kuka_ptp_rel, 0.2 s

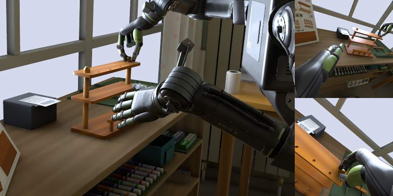R joints 82 65 -75 131 55 -95 84, 433 -269 198, 0 0 -100, 92 -38 0, 9, tips 15 35 124, 24 58 126, 7 61 125, -10 42 56, -22 42 51. L joints -6 49 11 121 102 -72 19, 336 201 158, -34 -75 -57, -93 37 7, 29, tips 56 -104 74, 27 -143 96, 4 -153 102, -18 -147 95, -40 -123 85. Torso joints 393. Base. Camera 371 1247 469, 0 -97 -26, -100 -1 6

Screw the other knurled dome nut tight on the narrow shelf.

R: PTP_REL {A1 1.97, A2 -5.26, A3 -1.80, A4 -2.29, A5 0.98, A6 -9.65, A7 13.01}
R: GRIP(0.0)
R: SET_thumb({thumb_x -1.1, thumb_y -6.6, thumb_z 2.1})
R: SET_index({index_x 1.0, index_y 4.2, index_z 1.7})
R: SET_middle({middle_x 1.1, middle_y 3.7, middle_z 1.4})
L: PTP_REL {A1 0.15, A2 0.15, A3 0.11, A4 0.19, A5 0.11, A6 -0.06, A7 0.34}
L: GRIP(29.0)
SET_torso({t1 -1.9})
